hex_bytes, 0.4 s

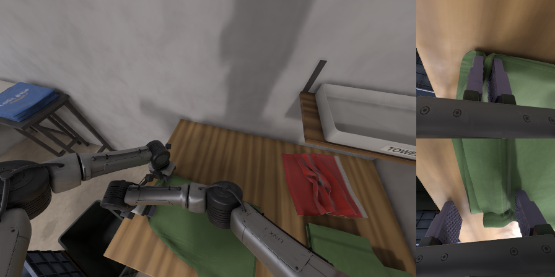R -261 647 140, 10 99 0, 95 -10 -29, 74. L -193 644 274, -4 99 -10, 96 1 -28, 11. Base. Camera 666, 0 80 61, 100 0 0

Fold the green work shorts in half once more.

7F380D83280F811804361800800800800800800F0B800800800
